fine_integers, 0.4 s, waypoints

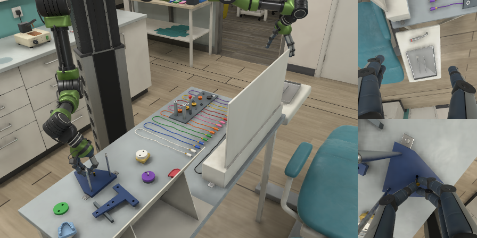R 503 -336 55, 0 0 -100, -64 -77 0, 0, tips 0 -7 145, 12 9 147, -12 4 144. L 472 757 294, -1 0 -100, -99 -10 1, 126, tips 0 75 145, 12 -74 147, -12 -74 147. Base. Camera 1492 -518 909, -71 44 -55, 55 83 -3
50336,-33553,5456,-29551,10641,63,0,0,-693,14511,1151,947,14676,-1152,370,14433,47162,75737,29442,23277,-20984,-25,12610,0,7518,14543,1152,-7408,14653,-1151,-7408,14653,0,0,0

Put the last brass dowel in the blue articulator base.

50355,-33561,5084,-29929,10780,-28,75,0,-4,14173,1152,-27,14305,-1152,230,14342,47182,75762,29409,23277,-20983,-26,12610,0,7519,14542,1152,-7410,14652,-1151,-7410,14652,52,28,0
